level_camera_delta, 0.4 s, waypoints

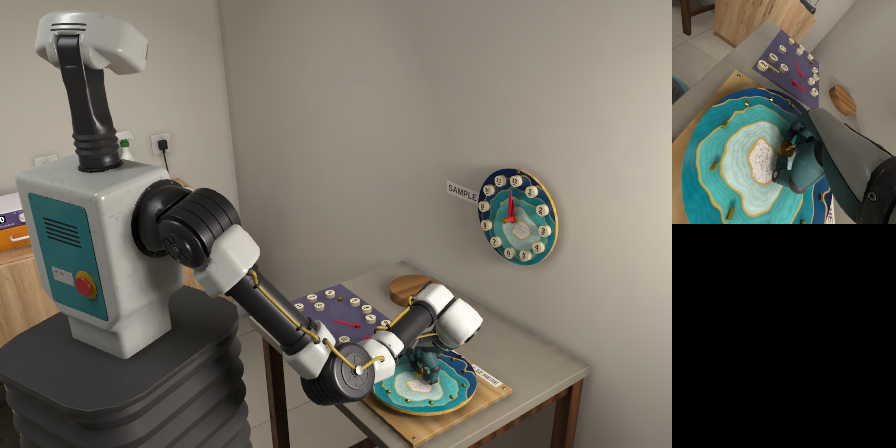R 158 895 1158, -1 100 -1, -44 0 90, 10, tips 16 28 106, 18 63 107, 7 43 72, -10 41 65, -21 39 58. Base. Camera 1729, -1 41 91, 100 4 0

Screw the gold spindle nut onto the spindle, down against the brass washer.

R501500499500590500490t502509497i502489496m500500496r500500496l501501497 B500500500
